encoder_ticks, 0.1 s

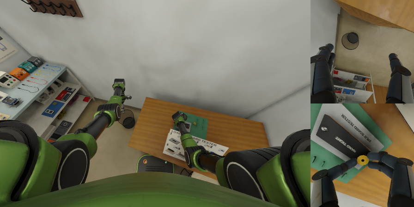R joints -8 5 63 -44 -60 -91, 488 -232 43, 0 0 -100, -48 88 0, 21, tips 0 -19 129, 12 19 130, -12 19 130. L joints 8 39 37 -6 -116 -9, 596 305 191, 0 0 -100, -100 0 0, 126, tips 0 75 145, 12 -74 147, -12 -74 147. Torso joints 809. Base. Camera 103 3 1049, 52 2 -86, 3 -100 0
1961,2107,2763,1551,1365,1015,21,0,-19,129,12,19,130,-12,19,130,2141,2494,2470,1982,729,1947,126,0,75,145,12,-74,147,-12,-74,147,809,0,0,2048

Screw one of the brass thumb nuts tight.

1961,2107,2763,1551,1365,1015,17,0,-20,129,12,19,131,-12,13,130,2141,2494,2470,1982,729,1947,126,0,75,145,12,-74,147,-12,-74,147,809,0,0,2048
